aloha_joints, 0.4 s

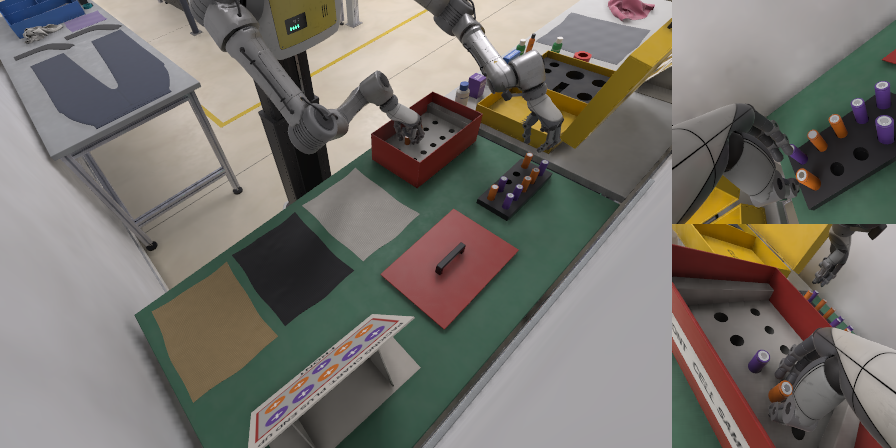R joints 52 6 -107 101 5 -79 102, 373 184 888, 0 3 -100, 90 45 1, 31, tips 15 27 134, 26 74 136, 6 74 135, -11 44 68. L joints 32 45 -41 81 32 -52 39, 724 376 941, -1 0 -100, -100 -1 1, 31, tips 15 -27 134, 26 -74 135, 7 -74 135, -11 -44 71. Torso joints 918. Base. Camera 1033 -598 1727, -52 33 -79, 65 76 -11
[0.550, 0.780, -0.709, 1.416, 0.567, -0.905, 0.674, 0.30, 0.015, -0.027, 0.134, 0.026, -0.074, 0.135, 0.007, -0.074, 0.135, -0.011, -0.044, 0.071, 0.900, 0.099, -1.859, 1.758, 0.086, -1.374, 1.775, 0.30, 0.015, 0.027, 0.134, 0.026, 0.074, 0.136, 0.006, 0.074, 0.135, -0.011, 0.044, 0.068, 0.918, 0.000, 0.000, 0.000]

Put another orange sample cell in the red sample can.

[0.549, 0.778, -0.710, 1.413, 0.564, -0.902, 0.674, 0.29, 0.014, -0.027, 0.134, 0.026, -0.074, 0.135, 0.007, -0.074, 0.135, -0.011, -0.044, 0.070, 0.902, 0.101, -1.857, 1.766, 0.088, -1.380, 1.773, 0.29, 0.014, 0.027, 0.134, 0.026, 0.073, 0.135, 0.006, 0.074, 0.135, -0.011, 0.043, 0.071, 0.918, 0.000, 0.000, 0.000]
